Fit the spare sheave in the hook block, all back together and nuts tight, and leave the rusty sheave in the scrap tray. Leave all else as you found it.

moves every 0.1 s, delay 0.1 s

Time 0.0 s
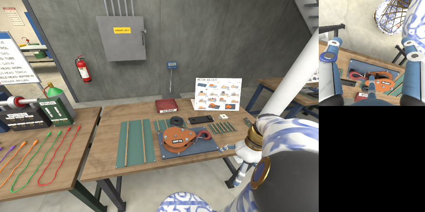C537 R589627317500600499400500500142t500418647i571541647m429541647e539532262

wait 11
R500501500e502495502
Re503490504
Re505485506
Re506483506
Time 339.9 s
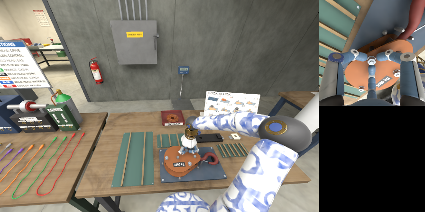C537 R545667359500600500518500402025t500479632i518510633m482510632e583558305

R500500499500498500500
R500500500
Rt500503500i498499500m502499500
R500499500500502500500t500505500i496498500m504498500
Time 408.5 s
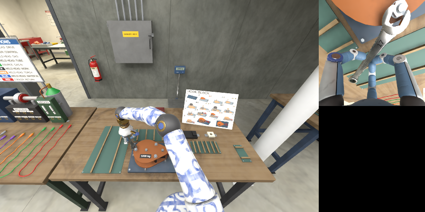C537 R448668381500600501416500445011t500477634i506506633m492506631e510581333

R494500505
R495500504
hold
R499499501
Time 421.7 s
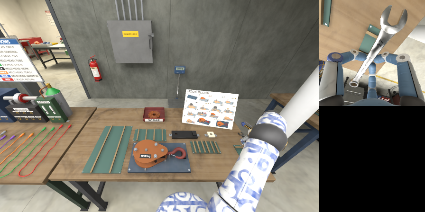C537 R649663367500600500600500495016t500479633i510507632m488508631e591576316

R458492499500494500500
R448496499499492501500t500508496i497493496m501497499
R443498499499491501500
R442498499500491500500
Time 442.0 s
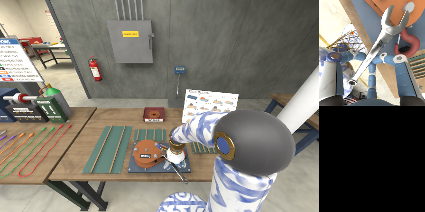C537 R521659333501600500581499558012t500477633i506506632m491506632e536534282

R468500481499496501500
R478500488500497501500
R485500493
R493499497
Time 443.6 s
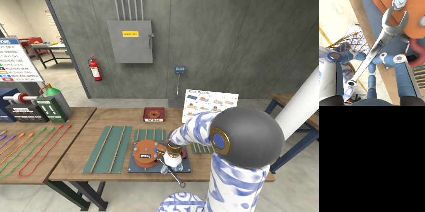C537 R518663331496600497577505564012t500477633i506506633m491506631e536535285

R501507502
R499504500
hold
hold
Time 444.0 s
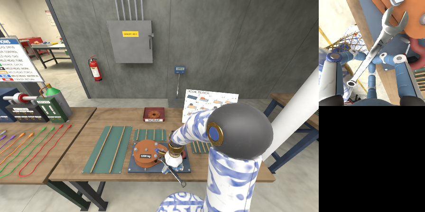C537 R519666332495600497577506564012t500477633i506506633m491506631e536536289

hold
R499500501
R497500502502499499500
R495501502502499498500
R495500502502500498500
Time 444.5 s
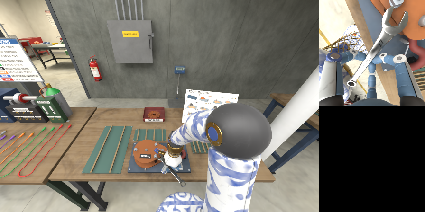C537 R518666333496600498576504565012t500477633i506506633m491506631e535537289

R495500503501500499500
R495499503
R495499504
R494499505t500507497i495495495m505497497
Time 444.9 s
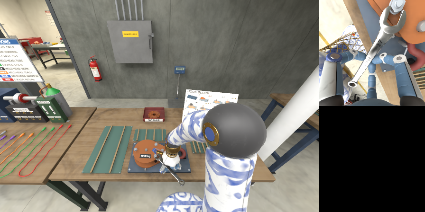C537 R516666334498600499576502565012t500477633i506505632m491506631e534537290

R495500504
R495500503
R496499503
hold
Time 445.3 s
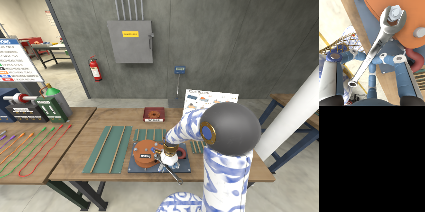C537 R514666335498600499576502565011t500477633i505506632m492506631e533537291

hold
hold
R497501498501500499500
R495502495501501498500
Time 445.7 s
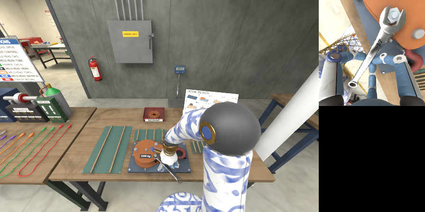C537 R514666335498600499576502565011t500477633i505506632m492506631e533537291

R493501494501504499500
R493500494500507500500
R493500493500509500500
R492501493500509500500
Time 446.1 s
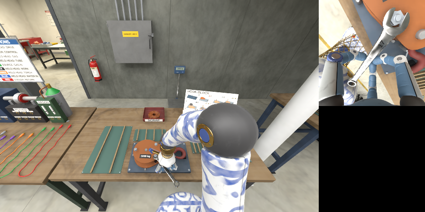C537 R511667333499600501581500559012t500478633i505508632m492507631e531537290

R491500494500509500500i496492495m504495496
R491500494499508500500
R492500495499506500500
R494500497500505500500
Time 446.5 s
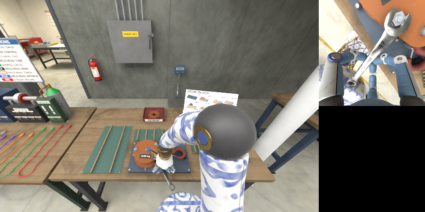C537 R508667331499600500587500549012t500479633i505508632m492508631e530537289

R496500498
hold
hold
hold
R495500497500503500500
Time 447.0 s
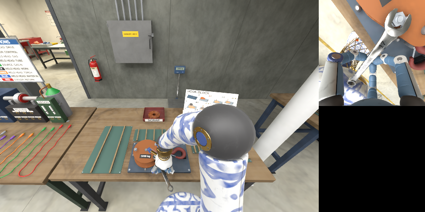C537 R508667331499600501589500546012t500479632i505508632m492508631e529537289

R492500496500507500500
R491500496500509500500
R492500497500508500500t500506498i495489495m506494496
R494500498
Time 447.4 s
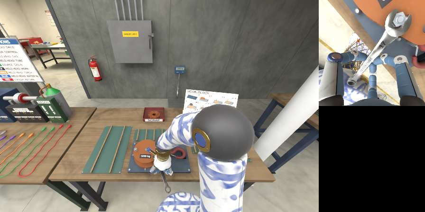C537 R506667330499600501593501538012t500479632i505508632m492508631e528537288

hold
hold
R495500499500503499500
R493500498500505499500
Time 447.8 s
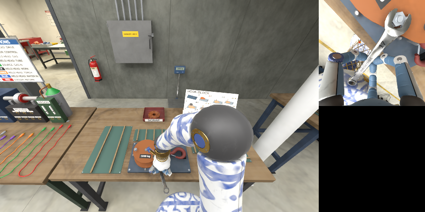C537 R505667330499600501594501534012t500480633i505509633m492508632e528537288

R492500498500506500500
R493500498500505500500
R494500499500503500500
hold
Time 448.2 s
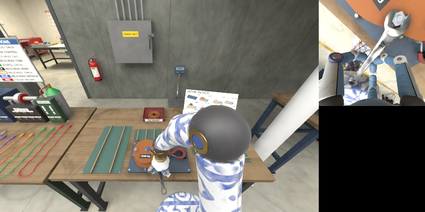C537 R504667329500600501596500527012t500480633i505509633m492508632e527537288

hold
hold
R494500499500503500500
R493500499500505500500i495488493m506494495
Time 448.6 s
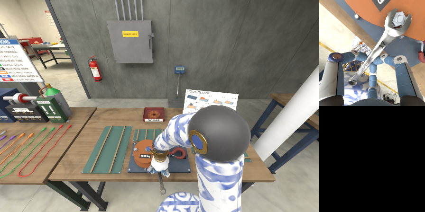C537 R503667329499600501597500525012t500480633i505509633m492508632e527537288

R494500499500504500500
R495500500
hold
hold
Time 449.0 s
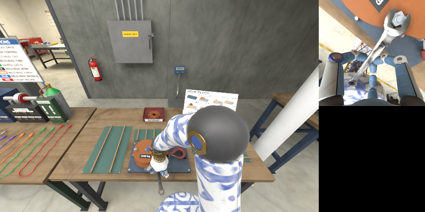C537 R502667329499600501598501520012t500480633i505509633m492509632e526537288

R494500500500502500500
R493500500500504500500
hold
hold
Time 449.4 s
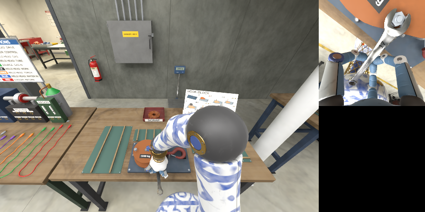C537 R501667329499600501599501517012t500480633i504509633m492509632e526537288

hold
R494500500500502499500
R493500500500504499500
R493501500500503500500
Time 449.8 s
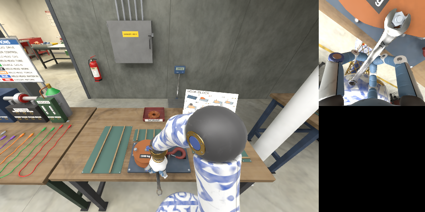C537 R501667329500600501599500514012t500480633i504509633m492509632e525537288

hold
hold
hold
R494500500500503500500t500504498m507493494
R493500500500505500500
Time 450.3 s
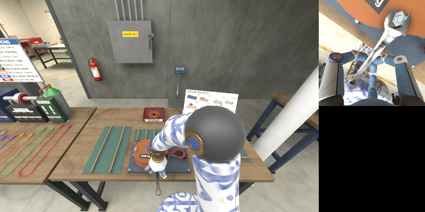C537 R501667328499600500599500513012t500480633i504509633m492509632e525537288

R493500500
hold
hold
R496500501
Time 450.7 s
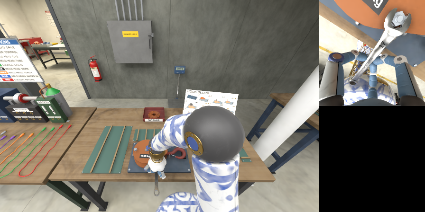C537 R500667328499600500600501508012t500480633i505509633m492509632e524537288

hold
R494500501500502500500
R493500501500504500500
R493500501
R494500501500501499500
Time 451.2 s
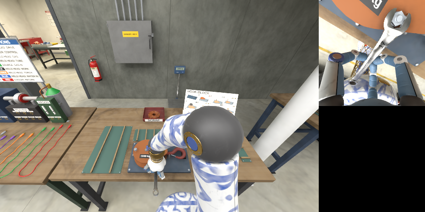C537 R499667328499600500600501504012t500480633i505509633m492509632e524538288

hold
hold
R494500501501502500500
R493500501501504500500
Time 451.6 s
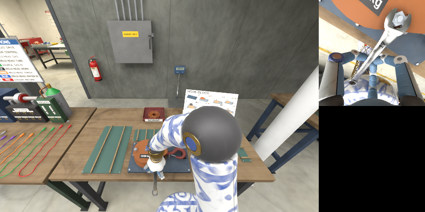C537 R499667328500600500600500503012t500480633i505509633m492509632e524538288

R493500501500503500500
hold
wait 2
R496500502
hold
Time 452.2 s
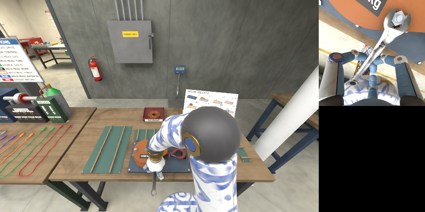C537 R498667328500600500600500500012t500480633i505509633m492509632e523538288

R497500501
Ri495487493
R498500501
hold
R499500501
hold
R499499502
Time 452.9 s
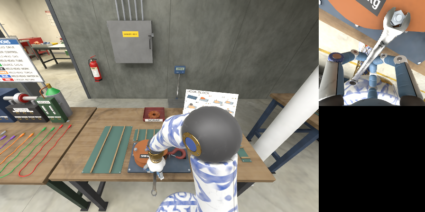C537 R499667328500600501600500500011t500479633i505508633m492508631e524538288

R500499502
hold
R500500501m508495494
R500500501
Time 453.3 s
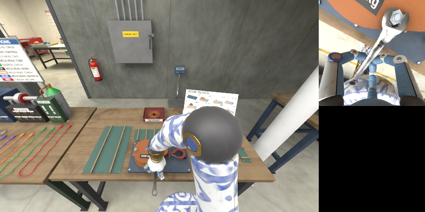C537 R499667328500600501600500500011t500478634i505507632m492507631e524538288

R501500502
hold
R501499501
R501499501
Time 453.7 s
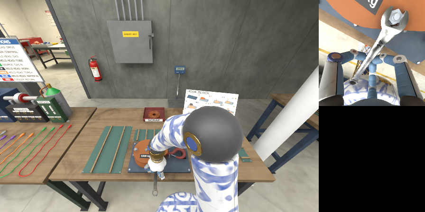C537 R500667328500600501600500500011t500478634i505506632m493507631e524537288

R502499502
R502500502
Rt500509495i494494494m504495496
hold
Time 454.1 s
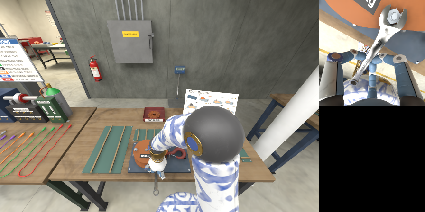C537 R500667329500600501600500500010t500477634i505505632m493506631e525537288

hold
R501499499
R502499497
R502499496
R502500495
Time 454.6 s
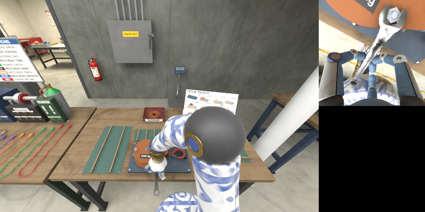C537 R501667328500600501600500500011t500477634i505506632m493506631e525537287

R502500495
R502499495
hold
hold
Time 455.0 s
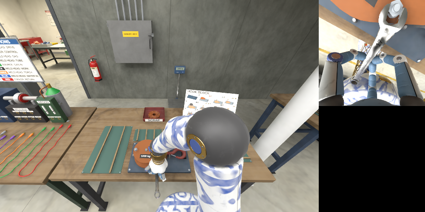C537 R502667326500600501600500500011t500477634i505506632m493506631e525537286

hold
R501500497
R502499494
R502499492
R502499493
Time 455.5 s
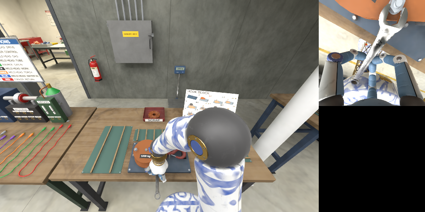C537 R502667325500600501600500500011t500477634i505506632m493506631e526536285

R502500496
hold
hold
R500499500
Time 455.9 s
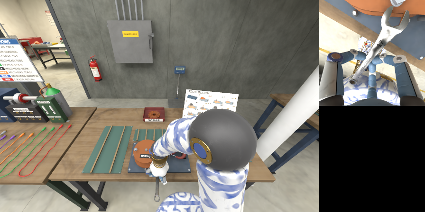C537 R502667323500600501600500500011t500477634i505506632m493506631e526536284

R500498500
R500494500i495493496m505496496
R500488500
R500482500
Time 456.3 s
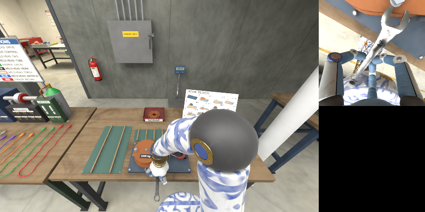C537 R503666323500600500600500500011t500477634i505506632m493506631e527536283

R503479501
R512483509
R523489518
R534495528
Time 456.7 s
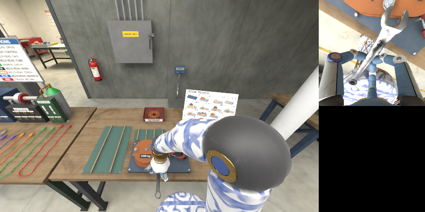C537 R505659324500600501600500500011t500477634i505506632m493506631e531534278

R541498533
R544499535
R545500535
R546500535
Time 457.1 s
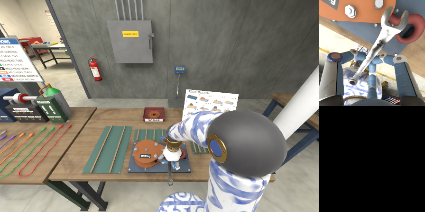C537 R521657337499600500600501500011t500477634i505506632m493506631e533535283

R546500535e512507524
R546500534
R547500533
R549499530
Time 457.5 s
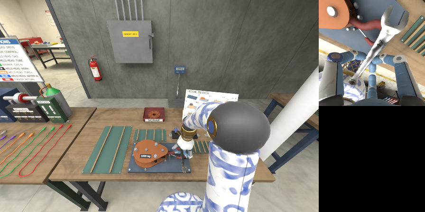C537 R541657352499600500600501500011t500477634i505506632m493506631e538538293

R551499527
R553500523
R554500519
R555499514
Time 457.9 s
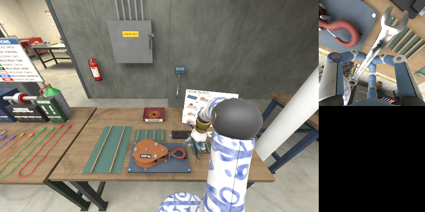C537 R563657363499600499600501500011t500477634i505506632m493506631e545543303

R556499510
R556500506
R557500503m506497495
R557499501
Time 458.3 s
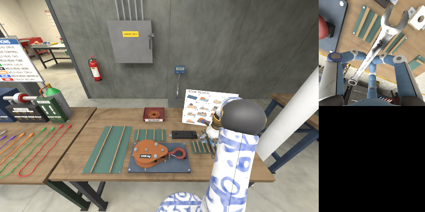C537 R586657368499600499600501500011t500477634i505506632m493506631e555548309

R557499500
R556500500501500499500
R557500500
R557499499
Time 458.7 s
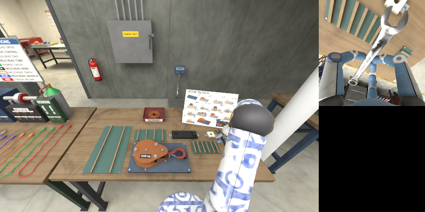C537 R611657368499600499600501500011t500477634i505506632m493506631e566555313

R557500499
R556501500
R553505500
R543515499
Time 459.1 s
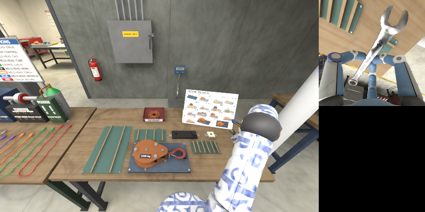C537 R635658368499600499600501500011t500477634i505506632m493506631e580565316

R531525500
R517530501
R507532500
R501532500
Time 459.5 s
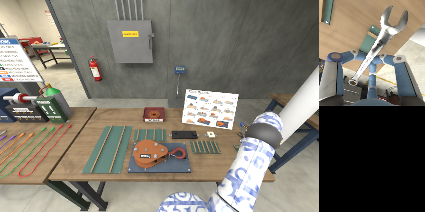C537 R650667367499600499600501500011t500477634i505506632m493506631e590579318

R500531501
R499526501
R499519500
R499513500
